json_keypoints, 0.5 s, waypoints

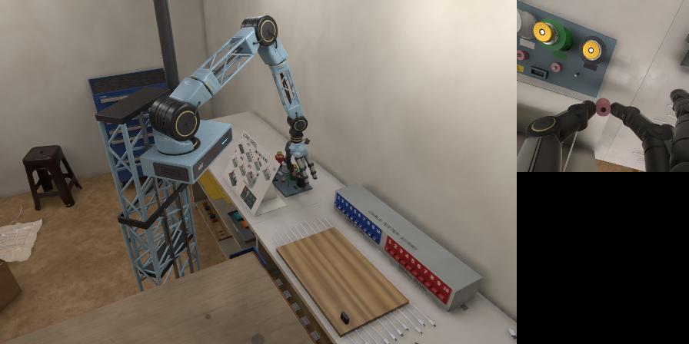R 371 534 158, -1 0 -100, 89 -46 0, 19, tips 0 -22 176, 30 106 171, 0 21 178, -30 105 171. Base. Camera 759 -1016 1156, -30 79 -53, 94 34 -2
{"arm": {"points": [371.7, 534.5, 278.3, 353.5, 543.0, 158.4, 388.3, 525.0, 158.2], "thumb": [0.0, -21.9, 176.1], "index": [30.3, 106.2, 170.5], "middle": [0.0, 20.5, 178.2], "ring": [-30.3, 105.2, 171.2]}, "base": [0.0, 0.0, 0.000]}

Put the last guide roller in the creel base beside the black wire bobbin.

{"arm": {"points": [324.5, 591.6, 233.2, 313.0, 597.2, 113.3, 334.8, 586.1, 113.1], "thumb": [0.0, -17.8, 175.2], "index": [30.3, 106.1, 170.6], "middle": [0.0, 13.8, 176.3], "ring": [-30.3, 105.4, 170.5]}, "base": [0.1, 0.1, -0.001]}
